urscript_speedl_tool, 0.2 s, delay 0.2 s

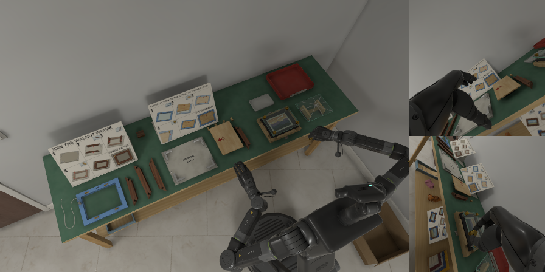R 661 1507 776, -17 93 34, -92 -27 28, 4, tips 16 32 124, 16 58 126, 6 45 63, -10 43 56, -22 42 51. L 236 1504 552, -23 77 60, 28 64 -72, 96, tips 15 12 123, 21 -106 124, 4 -106 125, -13 -107 122, -28 -104 102. Base. Camera 1709, 1 89 46, 100 -1 0

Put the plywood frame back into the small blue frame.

speedl(in_tool([-0.001, -0.002, 0.000, 0.00, 0.00, 0.00]), a=5) # right
rq_move(255) # right
set_thumb([0.000, 0.000, 0.000]) # right
set_index([0.000, 0.000, 0.000]) # right
set_middle([0.000, 0.000, 0.000]) # right
set_ring([0.000, 0.000, 0.000]) # right
set_little([0.000, 0.000, 0.000]) # right
speedl(in_tool([0.002, 0.000, -0.001, 0.00, 0.00, 0.00]), a=5) # left
rq_move(0) # left
set_thumb([0.000, 0.000, 0.000]) # left
set_index([0.000, 0.000, 0.000]) # left
set_middle([0.000, 0.000, 0.000]) # left
set_ring([0.000, 0.000, 0.000]) # left
set_little([0.000, 0.000, 0.000]) # left
set_base([-0.067, -0.201, -0.06])
